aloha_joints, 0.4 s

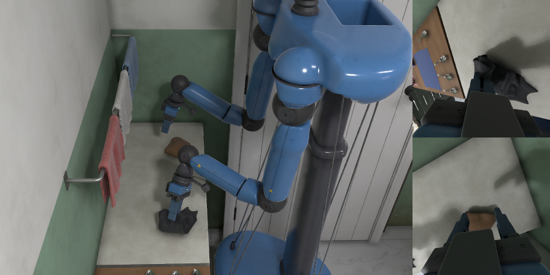R joints 18 -1 118 1 -101 -3, 452 -333 892, 26 -7 -96, -26 -97 0, 60. L joints -32 -3 106 -32 -103 -3, 418 137 843, 25 46 -85, -40 -76 -52, 10. Torso joints 698. Base. Camera 364 1187 2014, -4 -79 -62, -100 4 2
[-0.566, -0.052, 1.850, -0.561, -1.802, -0.047, 0.11, 0.311, -0.024, 2.055, 0.009, -1.757, -0.047, 0.64, 0.698, 0.000, 0.000, 0.000]

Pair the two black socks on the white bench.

[-0.736, -0.077, 1.760, -0.747, -1.762, 0.043, 0.09, 0.311, -0.024, 2.054, 0.009, -1.757, -0.047, 0.64, 0.698, 0.000, 0.000, 0.000]
